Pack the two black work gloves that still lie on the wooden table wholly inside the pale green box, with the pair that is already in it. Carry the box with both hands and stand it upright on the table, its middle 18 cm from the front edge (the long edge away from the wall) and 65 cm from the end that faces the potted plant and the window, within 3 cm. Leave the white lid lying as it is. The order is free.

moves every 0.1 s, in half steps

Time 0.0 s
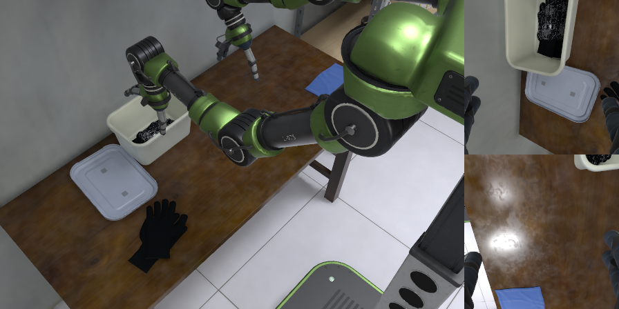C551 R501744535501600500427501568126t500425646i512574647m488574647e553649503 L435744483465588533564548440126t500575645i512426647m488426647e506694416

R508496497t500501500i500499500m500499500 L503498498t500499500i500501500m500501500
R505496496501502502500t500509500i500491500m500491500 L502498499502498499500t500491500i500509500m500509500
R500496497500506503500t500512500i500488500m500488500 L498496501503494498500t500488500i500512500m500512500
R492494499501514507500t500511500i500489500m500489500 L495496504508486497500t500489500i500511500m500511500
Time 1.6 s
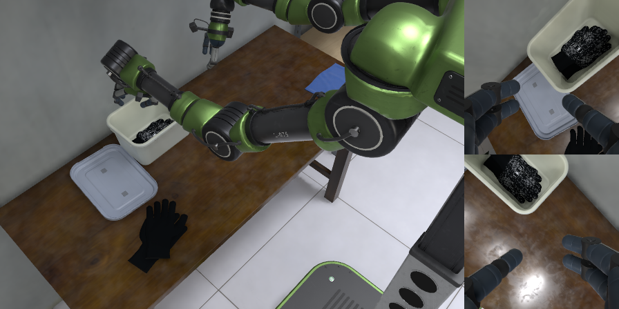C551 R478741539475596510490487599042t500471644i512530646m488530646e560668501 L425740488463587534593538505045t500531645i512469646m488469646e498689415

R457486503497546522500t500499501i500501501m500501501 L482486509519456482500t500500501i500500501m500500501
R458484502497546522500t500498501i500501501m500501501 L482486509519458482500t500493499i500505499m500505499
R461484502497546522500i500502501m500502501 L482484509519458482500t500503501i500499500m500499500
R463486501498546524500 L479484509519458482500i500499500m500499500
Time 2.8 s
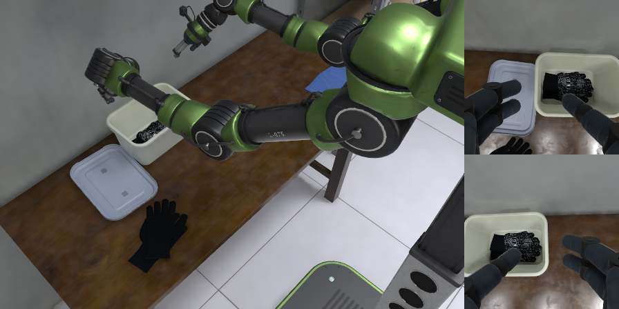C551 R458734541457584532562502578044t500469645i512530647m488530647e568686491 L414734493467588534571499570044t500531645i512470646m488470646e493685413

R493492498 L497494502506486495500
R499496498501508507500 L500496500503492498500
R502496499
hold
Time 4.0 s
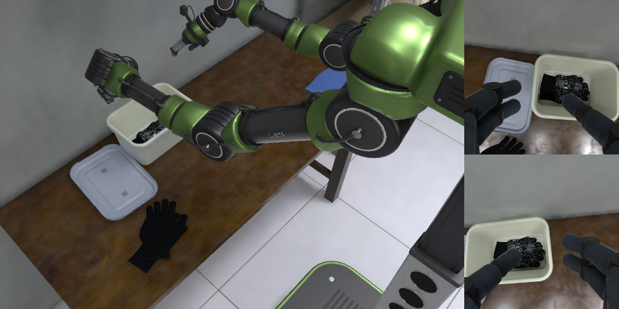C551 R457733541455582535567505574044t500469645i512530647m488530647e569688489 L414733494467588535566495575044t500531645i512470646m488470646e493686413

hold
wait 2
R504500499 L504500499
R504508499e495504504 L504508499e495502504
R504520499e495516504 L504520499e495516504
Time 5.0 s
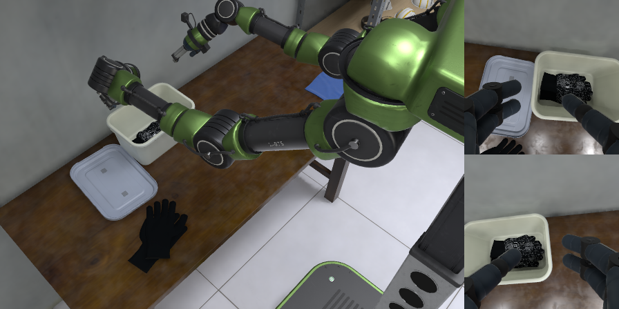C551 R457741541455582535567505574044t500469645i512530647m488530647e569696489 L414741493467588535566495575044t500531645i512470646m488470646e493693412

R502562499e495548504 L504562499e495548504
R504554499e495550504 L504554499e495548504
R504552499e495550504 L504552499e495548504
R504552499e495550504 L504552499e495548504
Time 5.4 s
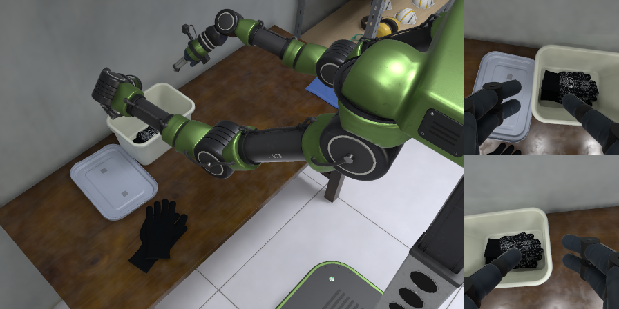C551 R457751541455582535567505574044t500469645i512530647m488530647e569705489 L414751494467588535566495575044t500531645i512470646m488470646e493702412

R504554499e495550504 L504554499e495548504
R503554498e495548504 L503554500e495548504
R502552499e495548504 L502552499e495548504
R502554499e495550504 L502554499e495548504
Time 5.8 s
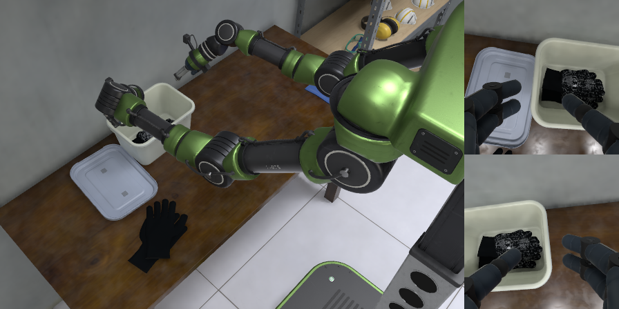C551 R457760541455582535567505574044t500469645i512530647m488530647e569714489 L414760494467588535566495575044t500531645i512470646m488470646e493711412

R503554500e495550504 L503554498e495550504
R504556499e495550504 L504554499e495550504
R504552499e495550504 L504552499e495550504
R504552499e495550504 L504552499e495550504
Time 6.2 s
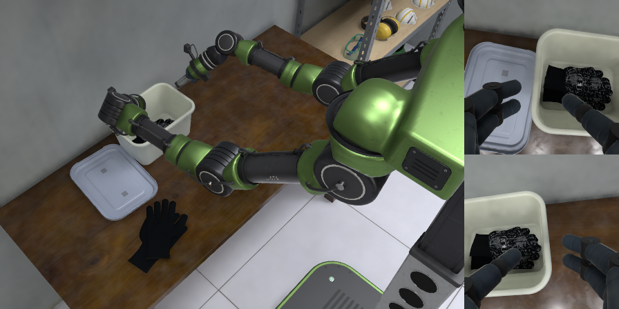C551 R457768541455582535567505574044t500469645i512530647m488530647e569723489 L414768493467588535566495575044t500531645i512470646m488470646e493720412

R504550499e495550504 L504550499e495550504
R504544499e495550504 L504544499e495548504
R502534499e495542504 L503532500e495540504
L502518499
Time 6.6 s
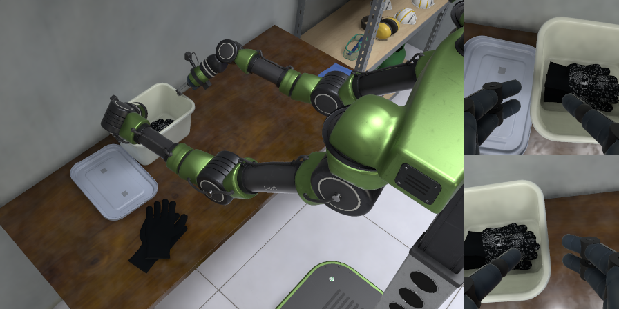C551 R457777541455582535567505574044t500469645i512530647m488530647e569732489 L414777494467588534566495575044t500531645i512470646m488470646e493729412

hold
hold
hold
R504506499t500502500i500498500m500498500 L503506500t500498500i500502500m500502500
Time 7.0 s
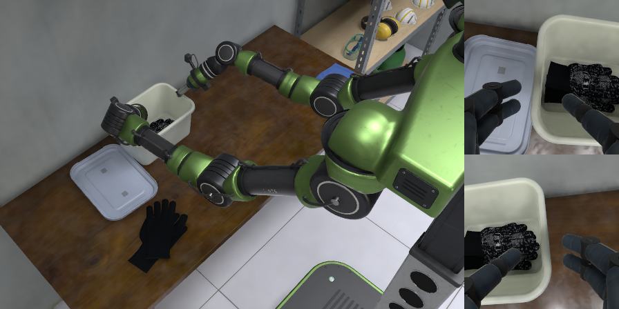C551 R457778541455582535567505574044t500469645i512530647m488530647e569733489 L414778493467588535566495575044t500531645i512470646m488470646e493730412

R503516500t500503499i500497499m500497499 L503516500t500497500
R498532501t500501500i500499500m500499500 L501532504t500499500
R495546504t500503499i500497499m500497499 L499546506t500497500i500503500m500503500
R492558503t500502500i500497500m500497500 L498558507t500497500
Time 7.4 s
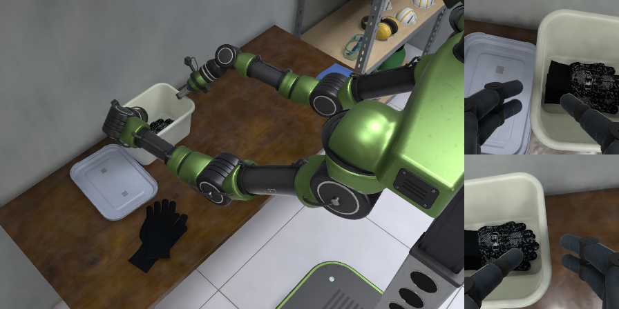C551 R457781541455582535567505574040t500471645i512528646m488528646e568732490 L414781494467588535566495575040t500529645i512472646m488472646e492729413

R492566503t500504500i500496500m500496500 L496564505t500495500i500505500m500505500
R494562502t500503501i500496501m500496501 L498560504t500495500
R497550502t500503501i500496501m500496501 L500548503t500495500i500504500m500504500
R501532502t500504500i500495500m500495500 L503530500t500495500i500504500m500504500
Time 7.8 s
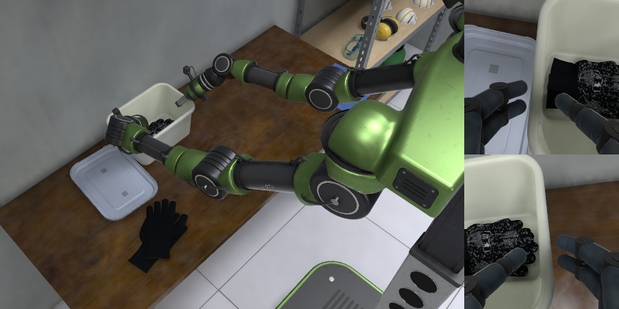C551 R455792542455582535567505574031t500475645i512523647m488523647e565727491 L412792495467588535566495575029t500523645i512477646m488477646e490725415

R503516500t500505500i500494500m500494500 L503514500t500495500i500504500m500504500
R504506499500502500500t500505500i500494500m500494500 Lt500495500i500504500m500504500
Rt500505500i500494500m500494500 L504500499t500495500i500504500m500504500
Rt500505500i500494500m500494500 Lt500495500i500504500m500504500
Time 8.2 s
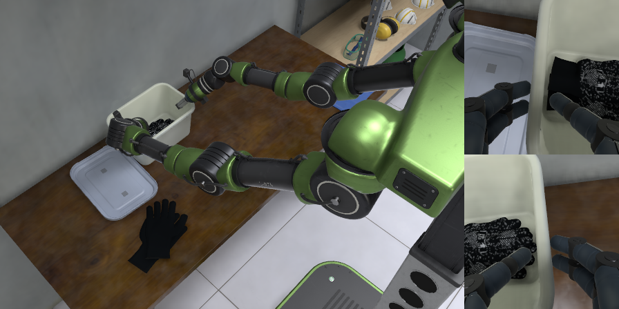C551 R455795542455582535568505573020t500480645i512518647m488518647e563725492 L412795496467588535566495575020t500517645i512481646m488481646e489723416

Rt500505500i500494500m500494500 Lt500495500i500504500m500504500
Rt500505500i500494500m500494500 Lt500495500i500504500m500504500
Rt500505500i500494500m500494500 L505496496t500495500i500504500m500504500
Rt500505500i500494500m500494500 Lt500495500i500504500m500504500
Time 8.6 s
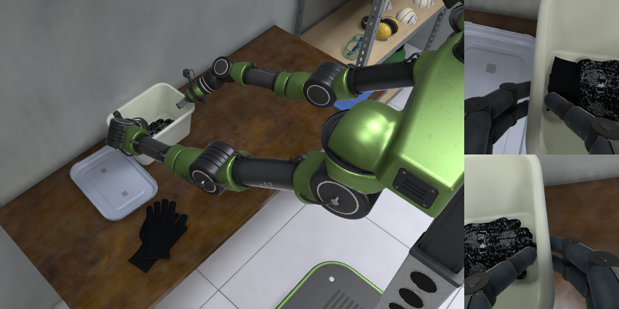C551 R455795542456582536568505573008t500486645i512511647m488511647e563725492 L412795496467588535566495575009t500512645i512485646m488485646e488723416

Rt500499500i500499499m500494499 Lt500501500i500504500m500504500
Rt500506497i500495497m500496498 Lt500501500i500505500m500504500
Rt500511494i500491495m500494496 Li500499500m500505500
Rt500515493i500488495m500492495 Li500499500m500505500
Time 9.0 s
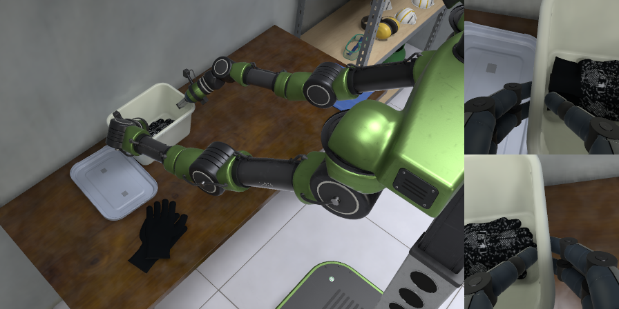C551 R455795542456582535568505573001t500489645i512509646m488505646e563725492 L412795495467588535566495575005t500512646i512489647m488491646e489723416

Lm500505500
Rt500512495 Lt500495498i500504499m500501499
Lt500490495i500508497m500504497
Lt500485493i500512496m500508496
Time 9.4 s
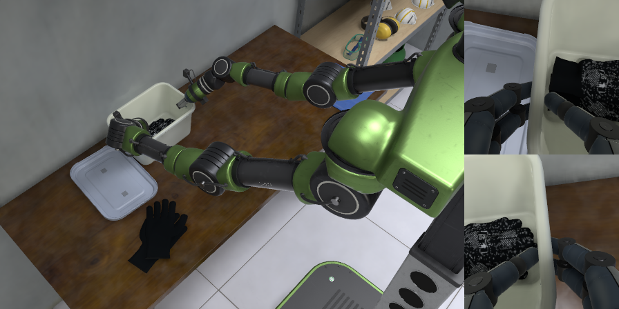C551 R454795542456582535568505573000t500490644i512507646m488505645e563725492 L412795495467588535566495575002t500511645i512490646m488494646e489723416

R506494498 L503494498t500485493i500511496m500509496
R506488498 L503488498i500509496
R508480497 L505478496
R515468493 L514466492
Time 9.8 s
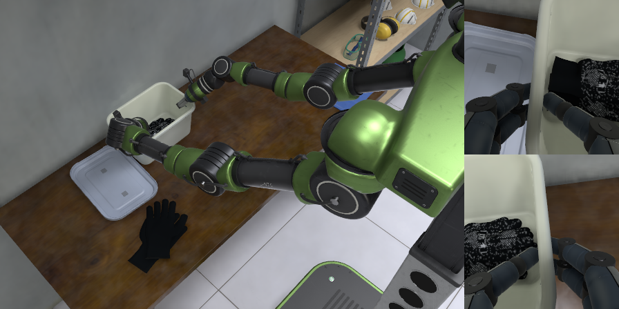C551 R454794542456582535568505573000t500490644i512507646m488505645e564726492 L412794496468588535566495575000t500509645i512492646m488495645e489724416

R527458486 L526456485
R549454475 L547454473
R569452464 L567452463
R594462452 L590462450498502501500
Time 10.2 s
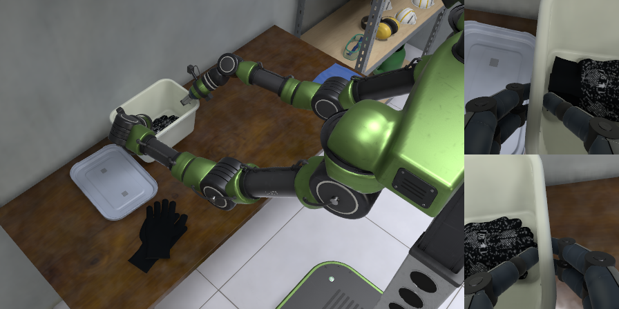C551 R460787539455582535568505573000t500490644i512507646m488505645e572737487 L418788492467588535566495575000t500509644i512492646m488495645e497735411

R611472441 L607472439
R624486434 L620484432
R631492431 L627492429
R633498429502502499500 L630498426500500500500
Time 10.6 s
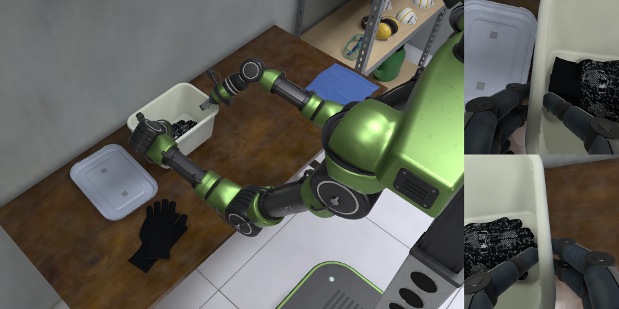C551 R478784529455582535568506573000t500490644i512507646m488505645e589752477 L436784483467588535567496574000t500509644i512492646m488495645e512750401

R633502429 L630502426
R631506431 L629504428500502500500
R630510432 L625508430
R622516438500502500500 L618516433
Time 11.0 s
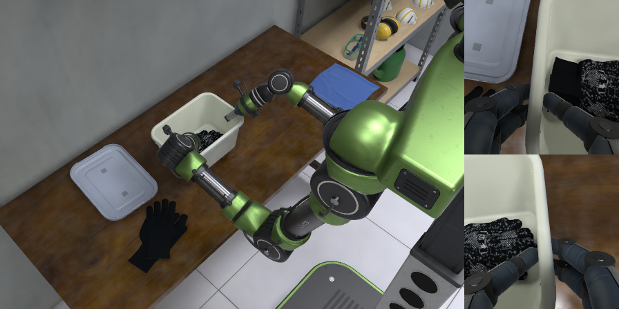C551 R499785517456582536568505573000t500490644i512507646m488504645e607761466 L456785471467588535567495574000t500509645i512492646m488495645e530760389

R613524443 L607524439
R594530452 L589530448
R574532462 L569530459
R553528474 L548526470
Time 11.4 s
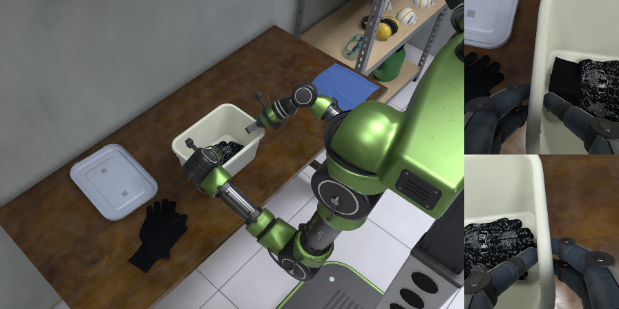C551 R515789509455582536569506572000t500489644i512507646m488504645e623764456 L472789463468588535568495573000t500509645i512492646m488495645e544763379

R535520483 L532520480
R519512492
hold
hold
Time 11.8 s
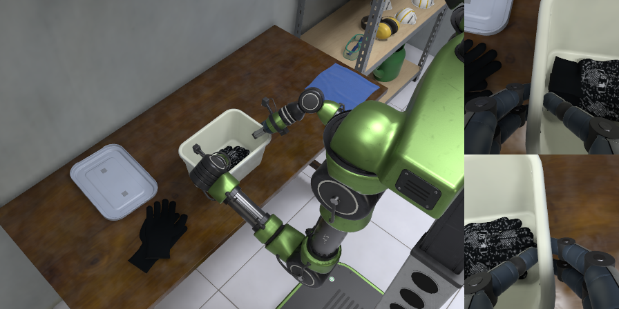C551 R519791506456582536569506572000t500489644i512507646m488504645e627764454 L476791460468588535568495573000t500509645i512492646m488495645e548764376

L500500497
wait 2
R503504500 L498504497
R501510502 L498508497
R501516502 L498514497
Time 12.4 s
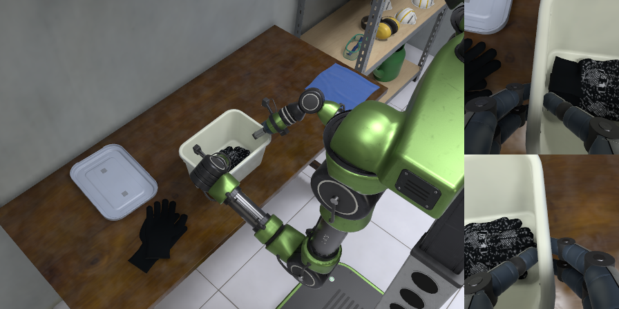C551 R519792506456582536569506572000t500489644i512507646m488504645e628764454 L476792460468588535568495573000t500509645i512492646m488495645e548764376

R501520502 L499518498
R503516500 L500516497t500487494m500509495
R503512500t500509496i500494497m500495498 Lt500490496i500506498m500507497
R501506502t500503499i500498499m500498499 L499506498t500497499i500502499m500502499
